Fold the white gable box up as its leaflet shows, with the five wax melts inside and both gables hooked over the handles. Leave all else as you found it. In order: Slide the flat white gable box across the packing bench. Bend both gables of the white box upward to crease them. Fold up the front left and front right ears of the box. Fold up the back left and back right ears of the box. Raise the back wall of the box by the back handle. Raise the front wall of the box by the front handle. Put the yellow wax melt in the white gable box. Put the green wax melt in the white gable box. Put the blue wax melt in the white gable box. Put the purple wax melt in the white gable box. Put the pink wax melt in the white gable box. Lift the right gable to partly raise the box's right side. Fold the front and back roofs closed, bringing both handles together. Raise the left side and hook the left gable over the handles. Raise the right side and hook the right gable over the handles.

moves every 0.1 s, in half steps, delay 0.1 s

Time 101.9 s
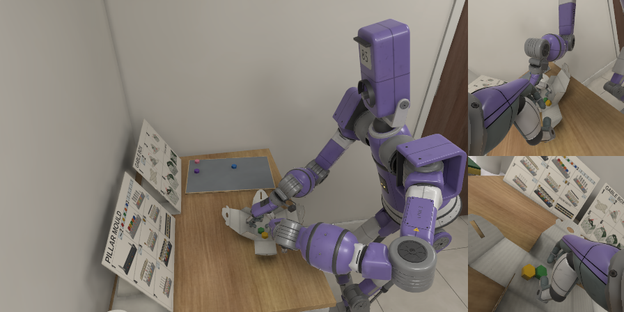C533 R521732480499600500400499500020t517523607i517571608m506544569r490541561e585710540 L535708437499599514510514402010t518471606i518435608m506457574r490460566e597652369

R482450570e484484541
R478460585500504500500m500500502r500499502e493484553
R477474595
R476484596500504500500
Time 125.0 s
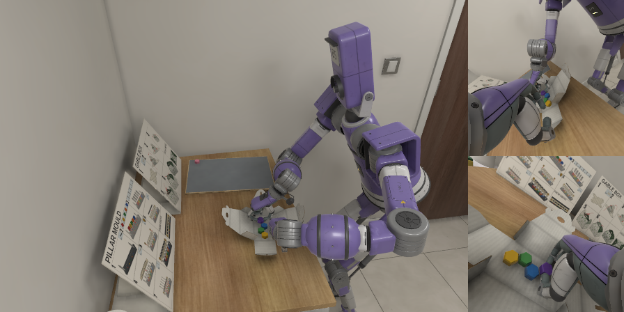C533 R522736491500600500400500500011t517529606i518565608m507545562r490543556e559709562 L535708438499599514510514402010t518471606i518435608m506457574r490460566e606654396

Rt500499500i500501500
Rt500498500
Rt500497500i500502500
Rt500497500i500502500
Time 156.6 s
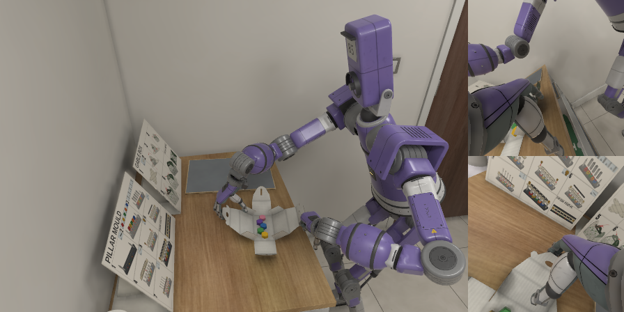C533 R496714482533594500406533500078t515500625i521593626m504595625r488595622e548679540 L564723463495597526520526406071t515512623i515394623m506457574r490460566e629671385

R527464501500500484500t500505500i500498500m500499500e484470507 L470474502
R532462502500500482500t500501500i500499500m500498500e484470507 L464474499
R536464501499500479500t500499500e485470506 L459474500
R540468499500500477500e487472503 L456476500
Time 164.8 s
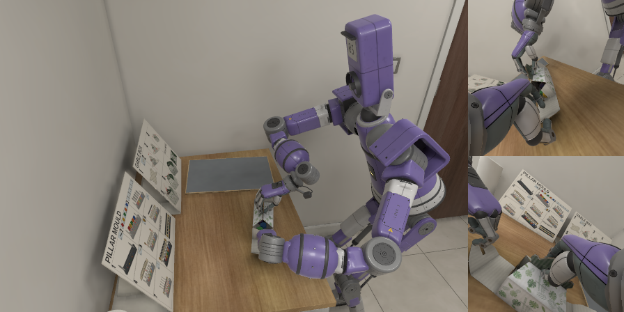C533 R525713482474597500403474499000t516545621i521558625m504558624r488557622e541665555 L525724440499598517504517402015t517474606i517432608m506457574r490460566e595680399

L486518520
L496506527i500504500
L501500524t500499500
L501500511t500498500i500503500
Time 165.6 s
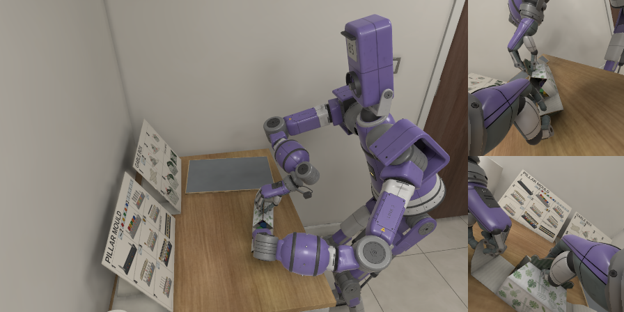C533 R525713482474597500403474499000t515545621i520558625m504558624r487556622e541665555 L523729446499599517504517402004t517467606i518440608m506457574r490460566e592683403

Lt500496501m500500501r500500501
Li501505500
Lt500497500i501505500
Lt500497500
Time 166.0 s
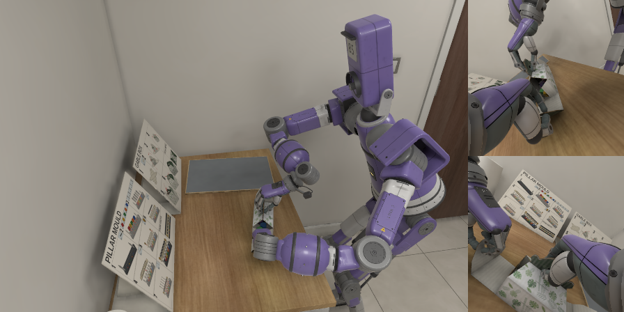C533 R525713482474597500403474499000t515545621i520558625m504558624r487556622e541665555 L523729446499599517504517402000t518464607i519445608m506457574r490460566e592683403

Lt500501499i500501499
Lt501497497i501504497m500500498r500500498
Lt501493495i501508495m500500497r500500497
Lt501491494i501509494m500500497
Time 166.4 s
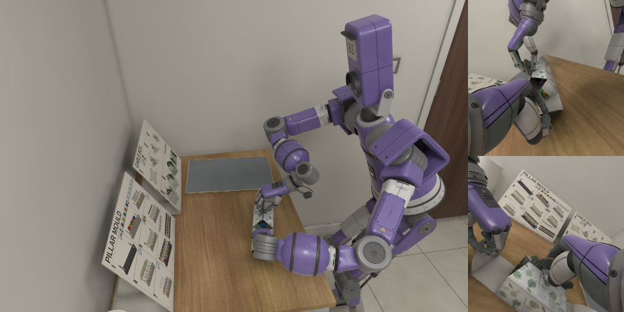C533 R525713482474597500403474499000t515545621i520558625m504558624r487556622e541665555 L523729446499599517504517402000t518464606i519447608m506457574r490460565e592683403

Lt501491495m500500497r500500497
Rt502511496r500499500 Lt501490495i501509494m500500497r500500497
L500494503i497508495m500500497
L501484506496500499500m500500497r500500497
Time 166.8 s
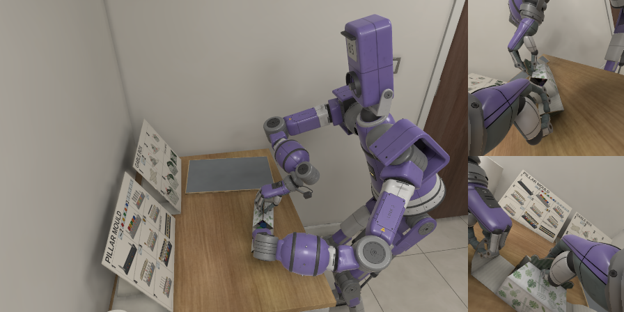C533 R525713482474597500403474499000t516545622i520558625m504558624r487556622e541665555 L523729447499598517504517402000t518463606i524449607m506456570r490460562e592683403

L501472514492500501500
L501466521490500500500t503490495i501508496m500500497r500499497
L503464528490500500500
Rt501511495i500490497m501495498 L502468532490500500500t503490494m500500497r500499498
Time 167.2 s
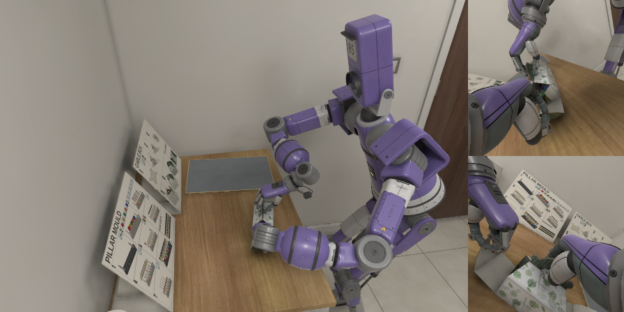C533 R525713482474597500403474499000t516545622i520559625m504558625r487557622e541665555 L523723449500599512504512401000t516463606i520449607m506456567r490459559e591681402

L502470532490500500500t503489494i501509495m500500497r500499498
L502474535490500500500
L504478537490500500500
L504478539493500499500
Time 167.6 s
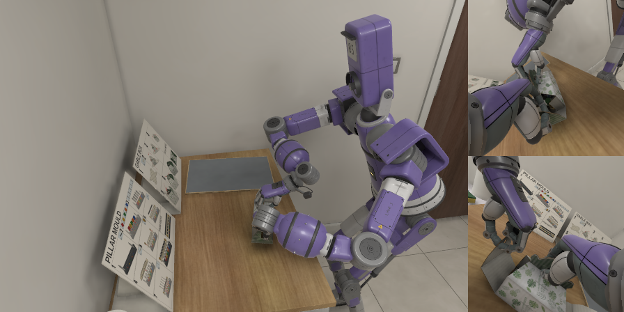C533 R525713482474597500403474499000t516545622i521558625m504558625r487557622e541665555 L524717456500600505504505400000t517462606i520450607m506456563r490458556e588679403

L501484527496500499500t501495497i500505497
L499496507t500500499i500501500
L498504490502500501500t500501500i500499500
L497504485504500501500t500502500i500498500
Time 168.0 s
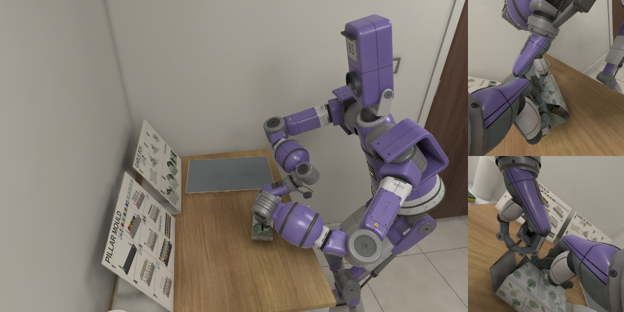C533 R525713482474597500403474499000t516545622i521558625m505558625r487557622e541665555 L524714461500600500504500400000t517462606i519450608m506456563r490458556e586679404

L498502483506500499500t500502500i500497500
L500502482t500503500i500497500
L497496475505494497500t500508500i499489500m500501504r500501504
L495486465510482490500t500511501i498486500m500501507r500501505
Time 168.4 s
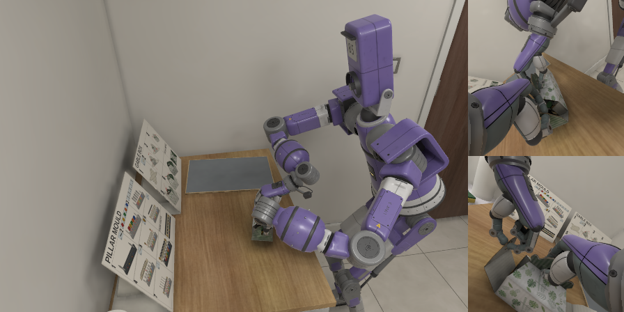C533 R525713482474597500403474500000t516545622i521558625m505558625r487557622e541665555 L524714457500600504504504400000t517466606i520446608m506456563r490458556e588678402

L493484461514472486500t500510502m500501507r500501505
L492490460514468483500t500504500m500500506r500501506
L493496464514470483500t500499499m500499505e517492485
L492500465514470483500e517494485
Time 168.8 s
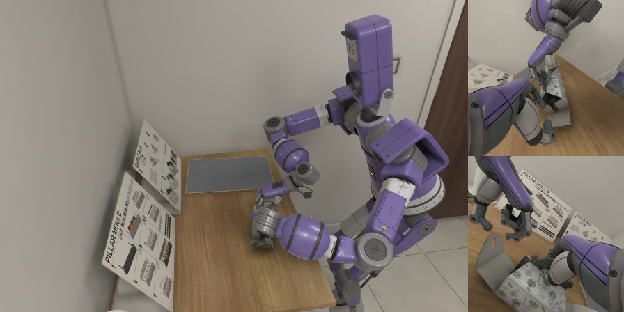C533 R525713482474597500403474500000t516545622i521558625m505558625r487557622e541665555 L523712450508599513522511403016t517476607i518433608m506457571r490459562e591678400

L492504468514470483500r500500502
L494510469514470483500r500500501
L494512472515470484500
L496514473514468483500
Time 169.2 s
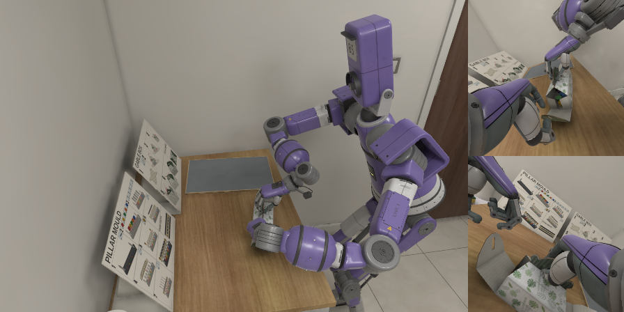C533 R525713482474597500403474499000t516545622i521558625m505558625r487557622e541665555 L522712444516595526545517412014t517474606i518433608m506456574r490460566e594677398

L496514473514468483500
L496516476513470484500
L495522483514470486500
L496524489514470486500
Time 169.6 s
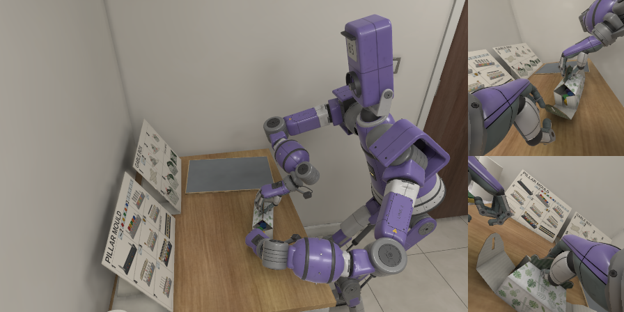C533 R525713482474597500403474499000t516545622i521558625m505558625r487557622e541665555 L521715439520589540566518427014t517473606i518433608m506456574r490460566e598679396

L497528495514470483500
L498528496514470483500
L498530499514470483500
L500528500513470484500
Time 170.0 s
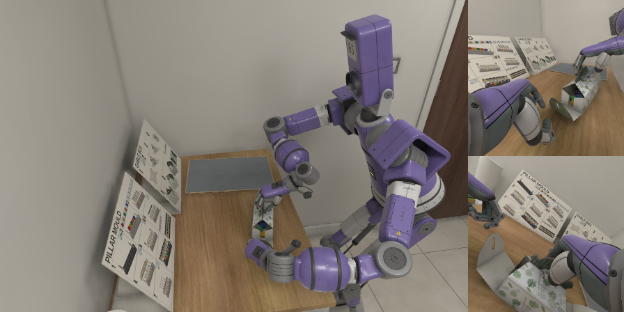C533 R525713482474597500403474499000t516545622i521558625m505558625r487557622e541665555 L520721438519581556584516448014t517473606i518433608m506456574r490460566e604683396

L499530507514470486500
L500532516515470484500
L501532524514470483500e523510500
Rt501512495i499490496r500500501 L501534527514468483500e523508500
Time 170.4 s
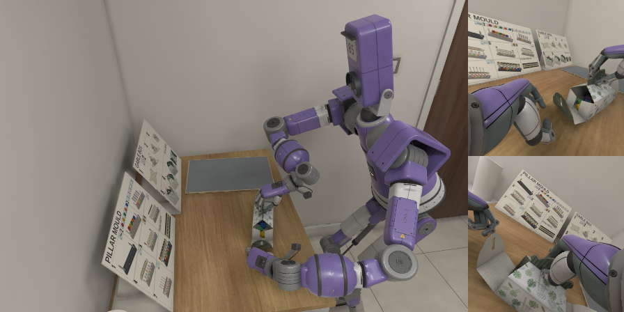C533 R525713482474597500403474499000t516545622i521558625m505558625r487557622e541665555 L520728440515572568595509470014t517474606i518433608m506456574r490460566e609686397

L501530524511472486500
L502524523509478489500
Rt501511495m500495498r501494498 L500514516508486493500
L501508506
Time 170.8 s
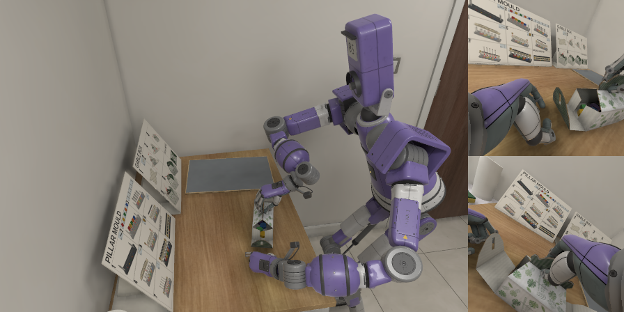C533 R525713482474597500403474500000t516545622i521558625m505558625r487557623e541665555 L520733445508566575599501488014t517474606i518433608m506456574r490460566e612687397

hold
Rr500497499
hold
R502504501500500503500 L501504511
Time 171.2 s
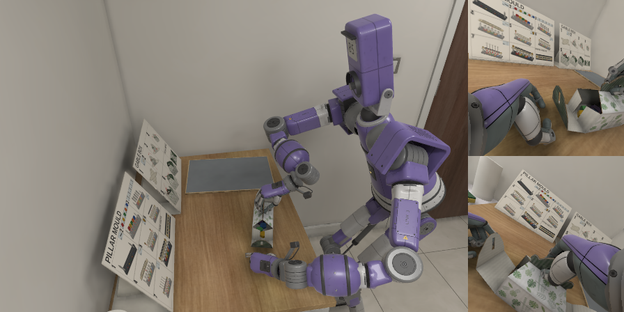C533 R525713482474597500403474499000t516545622i521558625m504558624r487555623e541665555 L520734446507564576600500490014t517474606i518433608m506456574r490460566e612688397

R502506501501500508500 L502510532
R503506500501500508500 L502510545
L503506544500502500500
L503494541
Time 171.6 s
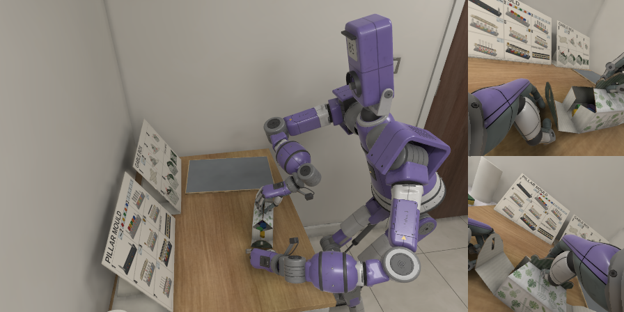C533 R525713482469595500405469499000t516545622i521558625m504558624r487556623e541666554 L521735453507564576600500490014t517474606i518433608m506456574r490460566e612689399

L502478532
L503468531
L503468531
L502472532
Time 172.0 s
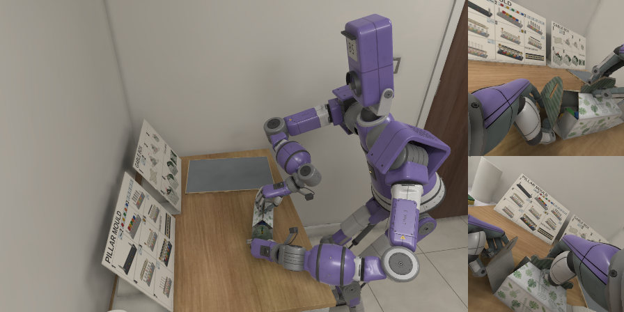C533 R525713482469595500405469499000t516545622i521558625m504558624r487556623e541666554 L521730461508564576599500489014t517473606i518433608m506456574r490460566e611688398

L502482530
L503488525
Rm500495498r500498499 L502492523
L501496514i499500500
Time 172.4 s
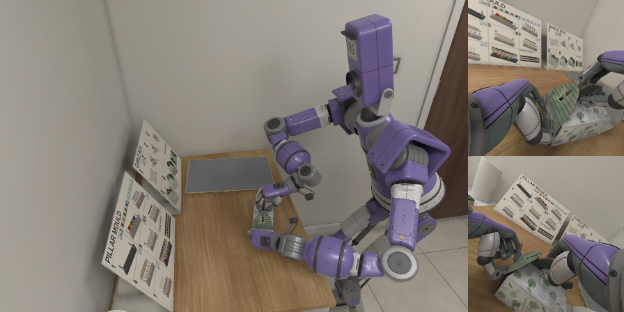C533 R525713482469595500405469499000t516545622i521558625m504558624r487556623e541666554 L522727466508564576599500490014t517473606i518433608m506456574r490460566e610688398

L501498508
L501500506500500500500
L500500503
Lt501500501
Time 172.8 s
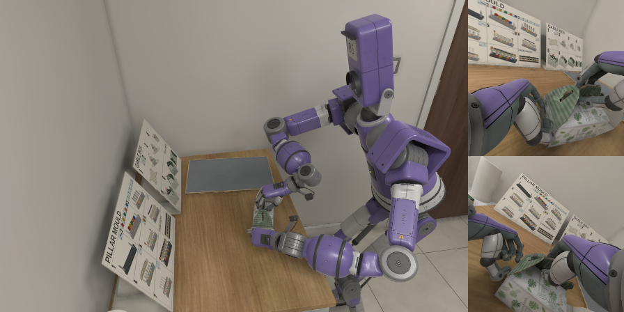C533 R525713482469595500405469499000t515545622i520558625m504558624r487556623e541666554 L522726467508564576599500490014t517473606i517432608m506456574r490460566e610688398

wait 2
Re506516502 Lt501501501
Re518550510
Re533578514 Le495496496
Re542584511
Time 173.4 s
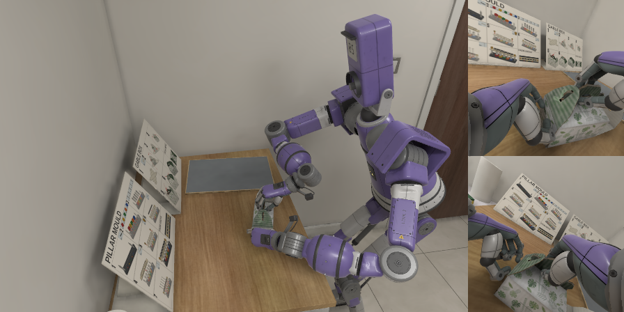C533 R525713482469595500405469499000t515545622i520558625m504558624r487556623e543670555 L522726467508564576599500490014t517473606i517432608m506456574r490460566e610688398

Re549582506 Lt502501501
Re554580500
Re558578495
R498504499e564574490
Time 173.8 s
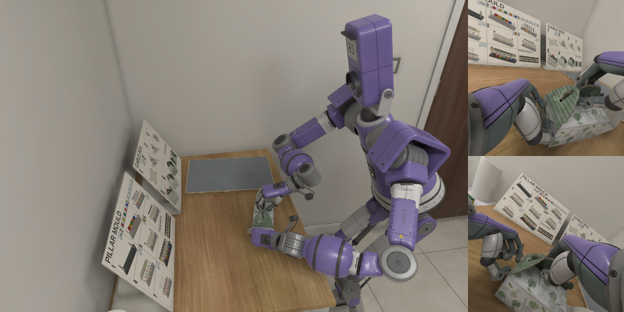C533 R525713482470595500405470499000t515545622i520558625m504558624r487555623e553687556 L522726467508564576599500490014t517474606i517433608m506456574r490460566e610687397

Re568568486
Re570564480
R500504500e575560474
Rt502512495i500489496r501499500e583556467
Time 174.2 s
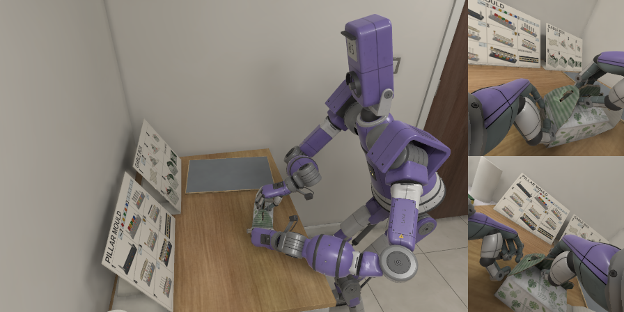C533 R525713482470595500405470499000t515545622i520558625m504557624r487556623e566701553 L522726467508564576599500490014t517474607i517432608m506456574r490460566e610687397

Re584548463
R500506500e566534469 Lt502501500
Re534516484
R500506500502502501500
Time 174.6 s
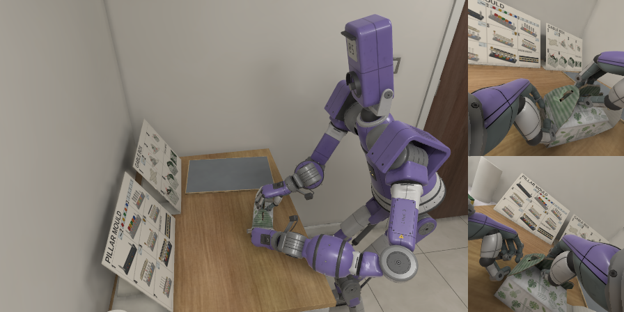C533 R525713482470595500405470499000t515545622i521558625m504558624r487556623e582711546 L522726468508564576599500490015t517474606i517432608m506456574r490460566e610687397

hold
hold
R500500500
hold
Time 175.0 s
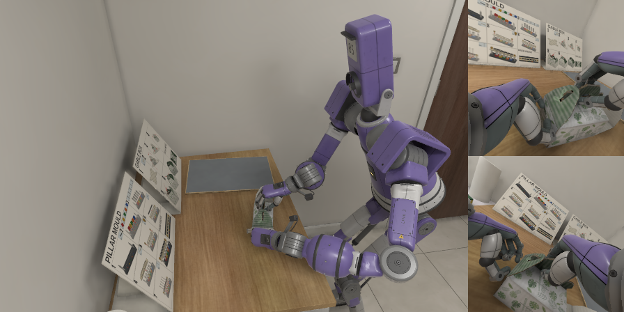C533 R525713482469595501405469500000t515545622i521558625m504558624r487556623e583712545 L522726468508564576599500490015t518474606i517433608m506456574r490460566e610687397

hold
Lt501500501
R500500500
hold
Lt500500501
hold
Rt503513494r500499500
R500502500t501507497i500495498m500498499
R498504499t499500500i500499500m500499500r500500499
R498504499t500499500i500501500m500501500r500501500
Rt500498500i500501500m500502500r500502500
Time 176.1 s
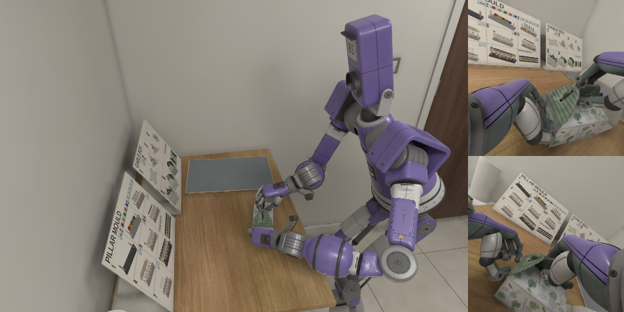C533 R525713482469595501405469500000t515544622i521559626m504558625r487557623e583712545 L522726468508564576599500490014t517474607i517432608m506456574r490460566e610687397

Rt500498500i500502500m500503500r500503500
Rt500497501i500503500m500503500r500503500
Rt500486502i500508500m500508500r500511499
Rt501481503i500506500m500506501r500508499
Rt501479502r500507499
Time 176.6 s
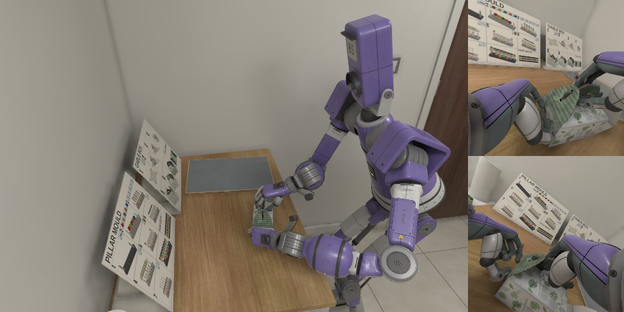C533 R525713482469595501405469500013t515537623i521565626m504564625r487564623e583712545 L522726468508564576599500490015t517474607i517432608m506456574r490460566e610687397

Rt500488501 Lt500500499
Rt500499500m500501500r500501500
hold
Rt500504500 L500500500
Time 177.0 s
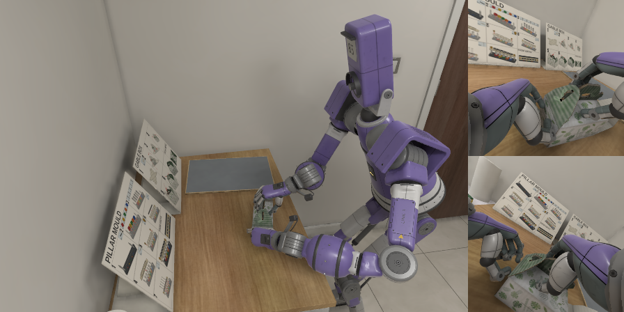C533 R525714482469595501405469500029t515523624i521567626m504567626r487568622e583712545 L522726468508564576599500490015t518474606i517432608m506456574r490460566e610687397

hold
R500488503
R501464506
R501450514498500499500
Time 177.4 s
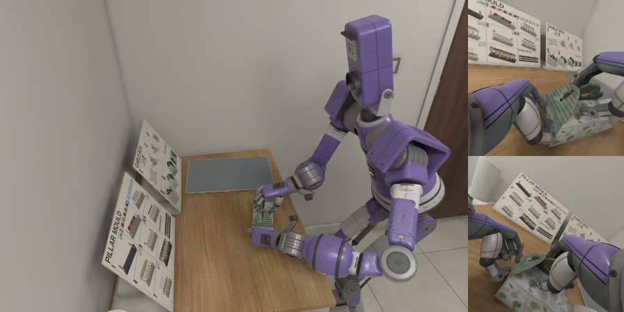C533 R525713482469595501405469500027t516526624i521567626m504567626r487568622e583712545 L522726468508564576599500490015t518474606i517432608m506456574r490460566e610687397

R501454527499502494500
R499466546499506486500 L499498494
R497484570498508477500e487496516 L499494486
R498498588498510470500e497500523 L498482483
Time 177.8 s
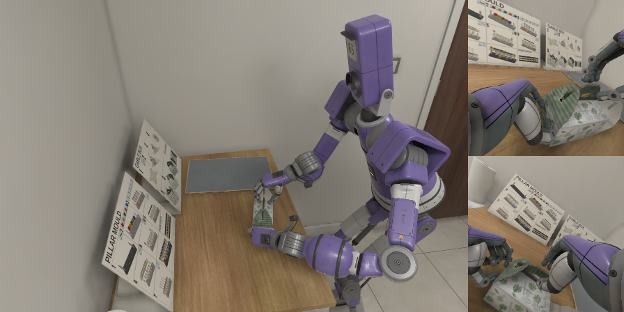C533 R525703488474597500403474502026t516526624i521567626m504567626r487568622e580710544 L522726467508564576599500490015t518474606i517432608m506456574r490460566e610687397

R497502596498512470500e534514484 L497468487
R502508599496512473500e563522461 L496452492500502500500
R510518598495508481500e559522484 L498442496
R516522598493504489500e551520523 L497438507494502501500
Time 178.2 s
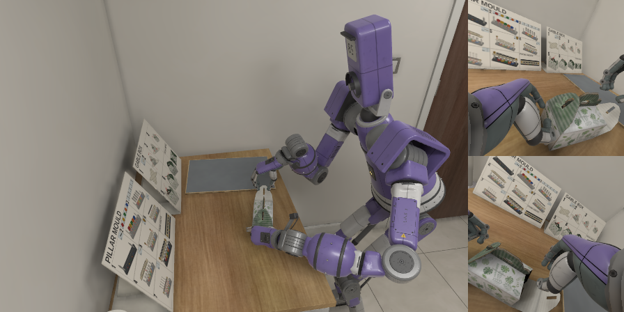C533 R526704508495600498401495510026t516526624i521567626m504567626r487568622e586713542 L522720465508564576599500489015t518474606i517432608m506456574r490460566e610684395

R517526599490502497500e548520565 L493442525486502501500
R521530589486502501500e551516596 L487446538477502502500
R518532566482502503500e559510602 L485456550472500503500
R514526540483500502500e552502576 L486466543476500504500
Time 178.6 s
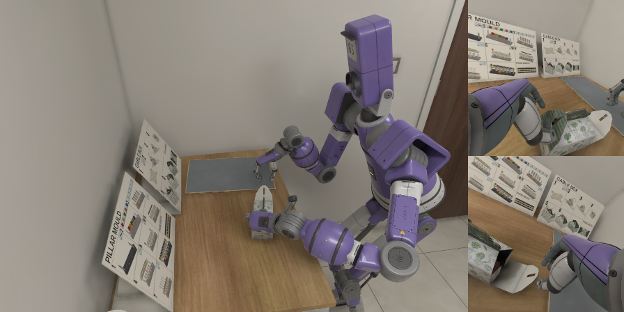C533 R530710530499599488401500512026t516526624i521567626m504567626r487568622e601717560 L520706470508573568599500488015t518474606i517432608m506456574r490460566e601678394

R507514516492500501500e528500536
Re508502509 L497498503497500500500
hold
hold
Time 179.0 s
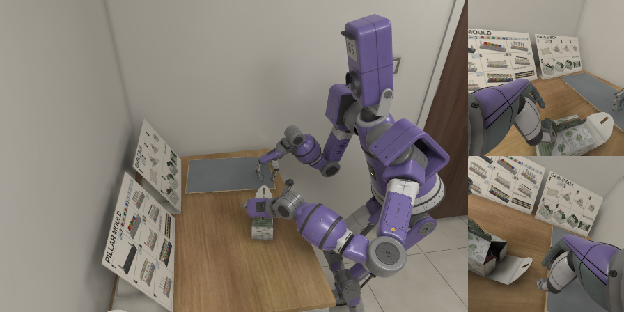C533 R532713533498598483401500512026t516526624i521567626m504567626r487568622e604717565 L518704474507579561599500488015t518474606i517432608m506456574r490460566e598678396

R505522504485500503500e538502520 L498494524494500501500
R510542503469500503500e577500539 L498490547489500501500
R513550503465500502500e590496532 L500494557492500501500
R511548499468500505500e585494515 L504504549
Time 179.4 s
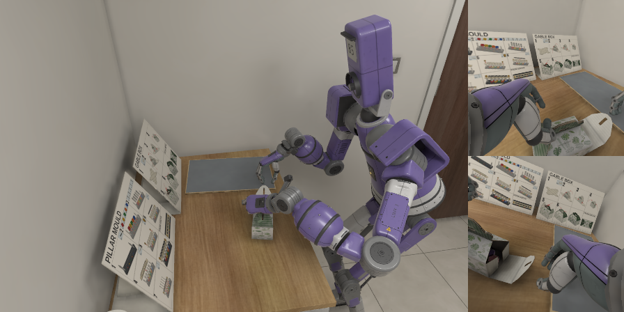C533 R532717533497596472401500512026t516526624i521567626m504568626r487568622e612717569 L518703479507581558599500488015t518474606i517432608m506456574r490460566e594679398

R509550489476500504500e568492511 L505514538
R505548478483500502500e541492516 L504514527
R500540474e522496505 L502512517
R498528477e509502492 L501510508
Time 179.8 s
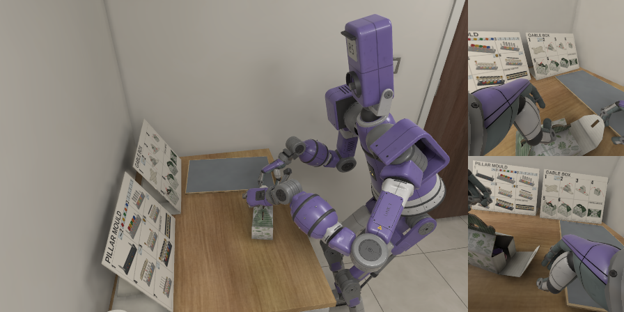C533 R534727530495589454401500511026t516526624i521567626m504567626r487568622e626716572 L519704487507582557599500488015t518474606i517432608m506456574r490460566e590682403

R499514486 L500506503
Lt499500501
hold
hold
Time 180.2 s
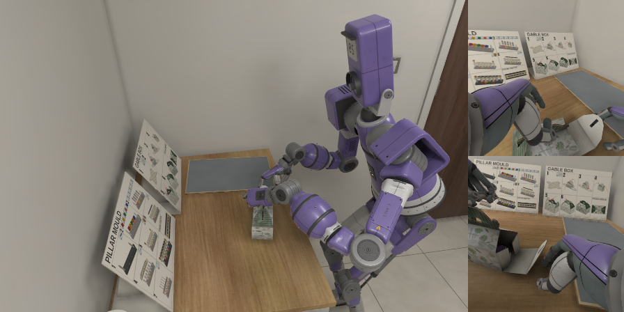C533 R534731527495588454401500511026t516526624i521567626m504567626r487568622e627716571 L519705488507582557599500488014t518473606i517432608m506456574r490460566e590683404

R492502481500498500500
R486504463499496502500e477506494
R489498460e471502504 Lt499501502
R493488464e474504497
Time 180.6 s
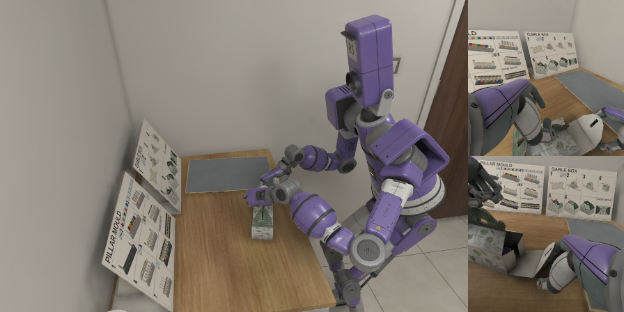C533 R532731522495588453400500510026t516526624i521567626m504567626r487568622e624716570 L519705488507582557599500488014t518473606i517432608m506456574r490460566e590683404

R496480463e474506484 Lt498501502
R496474463e469504488
R495474465e464500497
R495478468e467500494
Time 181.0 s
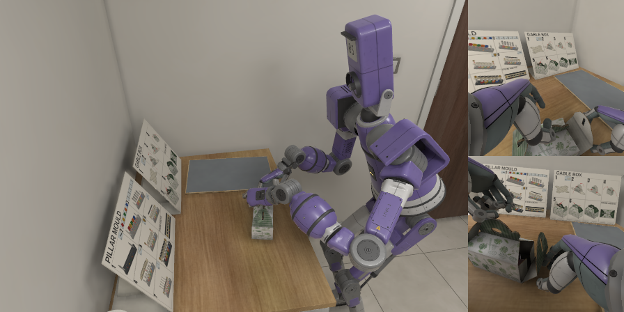C533 R531727514495588453400500510026t516526624i521567626m504567626r487568622e618717568 L519705488507582557599500488015t517474607i517432608m506456574r490460566e590683404

R497486472e474502491
R497490475e478500495
R499494479e480498499 Lt498501500
R498496483e483498502
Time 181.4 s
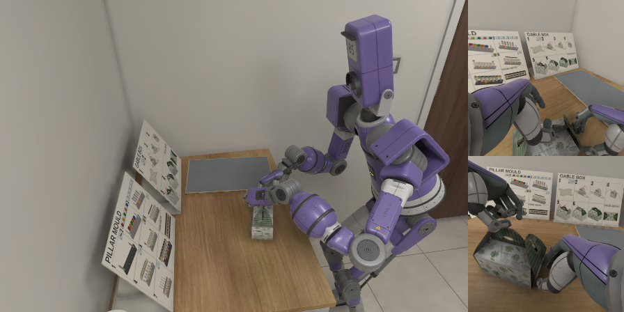C533 R531724508495588453400500510026t516526624i521567626m504567626r487568622e612718567 L519705488507582557599500488015t517474607i517432608m506456574r490460566e590683404

hold
hold
hold
R500486500
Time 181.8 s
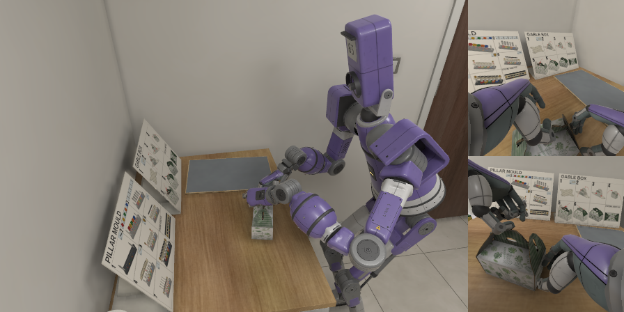C533 R531723507495588453401500510026t516526624i521567625m504567626r487568622e610717567 L519705489507582557599500488015t517474606i517432608m506456574r490460566e590683404

R500474500
R498470496
R499472492 Lt499500501
R499478489e475496495
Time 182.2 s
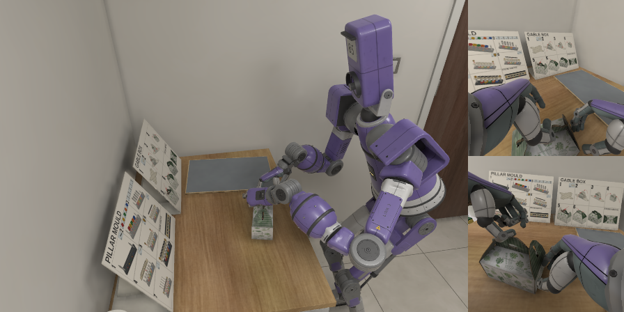C533 R531718506495588453401499510026t516526624i521567625m504567626r487568622e608717566 L519705489507582557599500488015t517474606i517432608m506456574r490460566e590683404

R497484487e475496503
R497492487
R500500487
Ri501501500 Lt500501502
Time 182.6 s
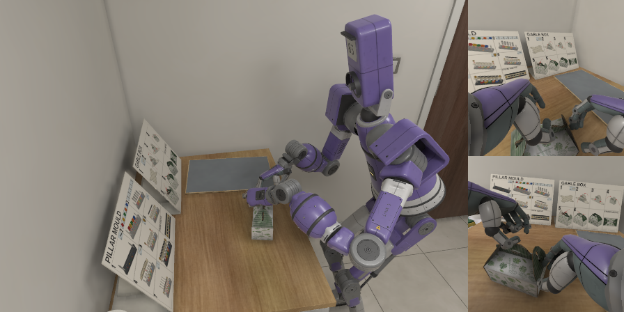C533 R530715504495588453401499510026t516526624i521567625m504567626r487568622e604717566 L519705488507582557599500488014t516473606i517432608m506456574r490460566e590683404

R499504494
hold
Lt500502501
hold
Ri501502500 Lt500502501
hold
Ri501502501
Ri501502501 L499506502
hold
